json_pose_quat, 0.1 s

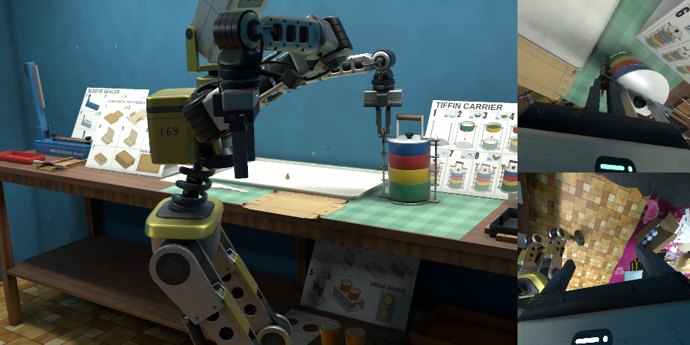R 160 -554 1116, 0 0 -100, 0 -100 0, 110. L 475 388 989, 0 0 -100, 98 -20 0, 13. Base. Camera 279 -1590 1349, -9 97 -23, 100 8 -5
{"right": {"position": [0.160, -0.554, 1.116], "rotation": [0.000, -1.000, 0.000, 0.000], "gripper": 0.110}, "left": {"position": [0.475, 0.388, 0.989], "rotation": [0.000, -0.773, -0.634, 0.002], "gripper": 0.013}, "base": [0.000, 0.000, 0.000]}

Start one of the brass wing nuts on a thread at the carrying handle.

{"left": {"position": [0.475, 0.388, 0.988], "rotation": [0.000, -0.912, -0.410, 0.000], "gripper": 0.000}}
